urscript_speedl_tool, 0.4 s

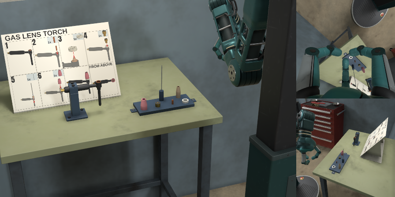R 289 722 1653, 0 100 0, -80 0 -59, 22, tips 0 -20 136, 16 9 137, -16 9 137. Base. Camera 1771, -1 46 89, 100 2 0

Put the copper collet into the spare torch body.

speedl(in_tool([-0.002, 0.002, 0.001, 0.00, 0.00, 0.00]), a=5)
rq_move(218)
set_thumb([0.000, 0.000, 0.000])
set_index([0.000, 0.000, 0.000])
set_middle([0.000, 0.000, 0.000])
set_base([0.062, 0.005, 0.417])
